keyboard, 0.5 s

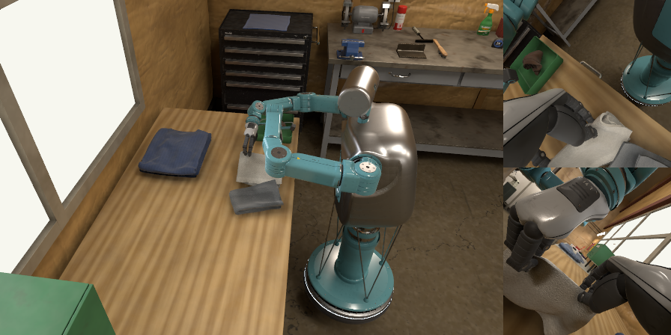R -5 1037 1348, -14 83 -53, -20 -55 -81, 0, tips 16 43 123, 22 58 126, 3 56 125. L 108 1042 1321, -13 84 -53, -20 -55 -81, 3, tips 14 -39 124, 21 -56 124, 4 -57 124. Base. Camera 1979, 0 64 77, 100 -1 0

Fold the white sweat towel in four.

R> d6 f21 w23 k3 j1 L> d7 f19 w22 k3 j1 x3
